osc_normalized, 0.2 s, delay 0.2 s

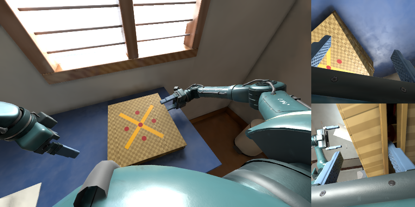R 473 -215 100, -5 99 -15, 17 -13 -98, 78. L 358 178 201, 10 -15 -98, 79 61 -1, 110. Base. Camera 105 -30 538, 65 -26 -71, -37 -93 0

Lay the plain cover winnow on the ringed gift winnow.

[0.000, 0.028, -0.010, -0.189, 0.000, -0.034, -0.42, 0.000, 0.000, 0.000, 0.000, 0.000, 0.000, -1.00, 0.000, 0.000, 0.000]
